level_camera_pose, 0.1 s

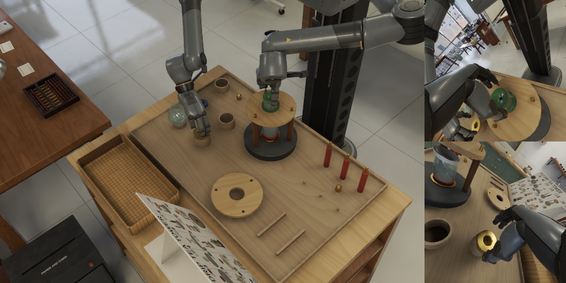R -139 1073 1012, 0 100 -2, 36 -2 -93, 71, tips 17 3 124, 28 91 125, 6 90 125, -13 40 67. L 107 926 995, 1 100 2, 10 2 -99, 64, tips 17 -6 124, 27 -87 125, 6 -87 124, -13 -40 66. Base. Camera 1173, -7 75 65, 100 9 0
R465768503500600498536498407071t500500500i500500500m500500500r500500500 L527731499501600502510502401064t500500500i500500500m500500500r500500500 B500500500

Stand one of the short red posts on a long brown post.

R465768503500600498536498407072r500500499 L531728497501600502510502400064t500499500
